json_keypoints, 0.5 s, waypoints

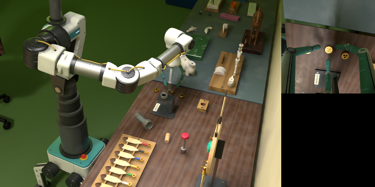R 481 256 37, 0 0 -100, 97 -26 0, 53, tips 0 -33 199, 28 17 199, -28 17 199. Base. Camera 975 -1086 1088, -35 71 -61, 89 45 0
{"arm": {"points": [481.6, 256.0, 156.8, 446.4, 265.5, 36.9, 516.5, 246.7, 36.8], "thumb": [0.0, -32.7, 199.3], "index": [28.2, 16.5, 199.4], "middle": [-28.2, 16.5, 199.4]}, "base": [0.0, 0.0, 0.000]}

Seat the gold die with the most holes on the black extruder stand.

{"arm": {"points": [483.6, 257.4, 126.0, 451.2, 266.1, 6.1, 515.6, 248.8, 6.0], "thumb": [0.0, -29.7, 200.0], "index": [26.0, 14.9, 199.3], "middle": [-26.0, 14.9, 199.3]}}
